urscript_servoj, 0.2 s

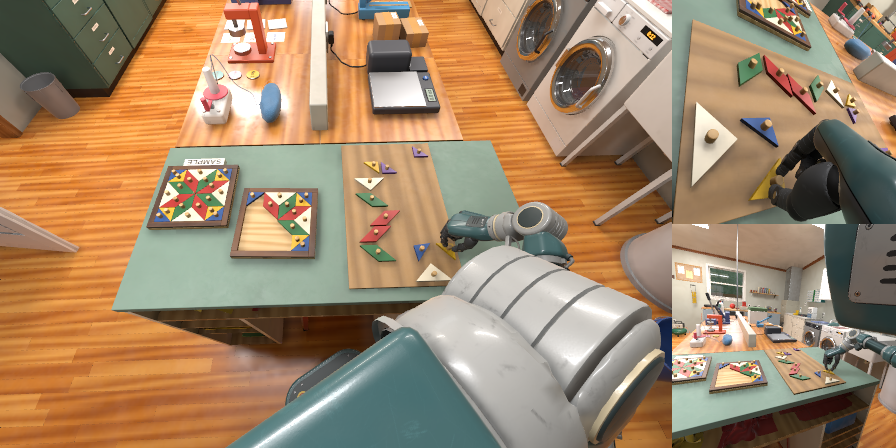R joints -33 18 54 104 70 -80 -68, 212 -460 33, -1 -1 -100, 91 41 -1, 2, tips 15 34 125, 16 59 126, 6 44 74, -10 40 66, -21 39 60. Torso joints 851. Base. Head -32 60. Camera 106 -40 695, 42 -26 -87, -52 -85 0
servoj([-0.5801, 0.3197, 0.9418, 1.8157, 1.2225, -1.3981, -1.1836])
rq_move(249)
set_thumb([0.015, 0.034, 0.125])
set_index([0.016, 0.059, 0.126])
set_middle([0.006, 0.044, 0.074])
set_ring([-0.010, 0.040, 0.066])
set_little([-0.021, 0.039, 0.060])
set_torso([0.851])
set_base([0.000, 0.000, 0.0000])
set_head([-0.5508, 1.0521])

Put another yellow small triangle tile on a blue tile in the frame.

rq_move(255)
set_thumb([0.016, 0.038, 0.123])
set_index([0.017, 0.055, 0.124])
set_middle([0.006, 0.044, 0.073])
set_ring([-0.010, 0.040, 0.065])
set_little([-0.021, 0.039, 0.059])
set_base([0.000, 0.000, 0.0004])
